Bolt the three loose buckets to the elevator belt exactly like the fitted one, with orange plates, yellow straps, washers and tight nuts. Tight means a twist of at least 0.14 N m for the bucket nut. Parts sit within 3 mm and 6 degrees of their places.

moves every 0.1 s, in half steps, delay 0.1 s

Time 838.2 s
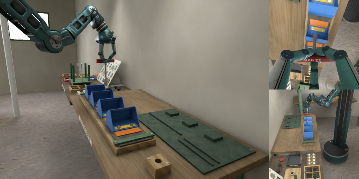C515 R461526487502600508401502490015t500490650i511506650m478513654e412504434

R498548498t498502499i487501495m526489487
R500570500t498502499i487501495m526489487
R500576500t498502499i487501495m526489487
R500566500t498502499i487501495m526489487
R500544500t498502499i487501495m526489487
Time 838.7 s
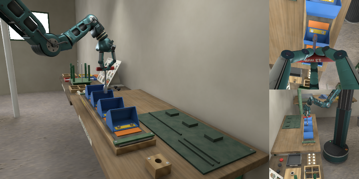C515 R461539487502600507400502491015t500490650i511506651m478513654e409508430

R500522500t498502499i487501495m526489487
Rt498502499i487501495m526489487
R498500498t498502499i487501495m526489487
Rt498502499i487501495m526489487
R500500500t498502499i487501495m526489487
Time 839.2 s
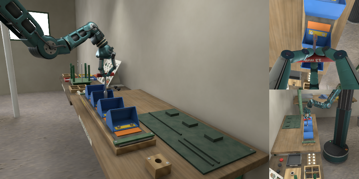C515 R461546487502600508400502491015t500490650i511506651m478513654e408510428

Rt498502499i487501495m526489487
Rt498502499i487501495m526489487
R504502501t498502499i487501495m526489487
R513510505t498502499i487501495m526489487
R521518507t498502499i487501495m526489487
R523522507t498502499i487501495m526489487
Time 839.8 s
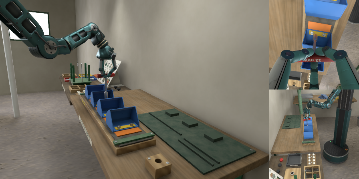C515 R462548488502600508400502491015t500490650i511506651m478513654e410509429

R517518506t498502499i487501495m526489487
R508508502t498502499i487501495m526489487
Rt498502499i487501495m526489487
Rt498502499i487501495m526489487
Rt498502499i487501495m526489487
